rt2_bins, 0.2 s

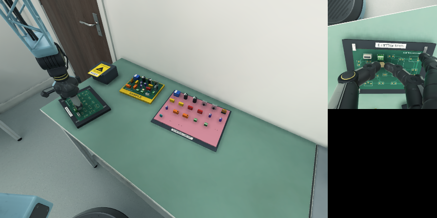R 638 76 49, 3 3 -100, 70 72 4, 7, tips 0 -16 175, 30 95 176, 0 14 178, -30 97 176. Camera 96 -399 674, 66 4 -75, 7 -100 1

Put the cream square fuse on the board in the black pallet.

0 128 127 128 133 122 128 255 128 128 128 128 128 128 128 128 128 128 128 128
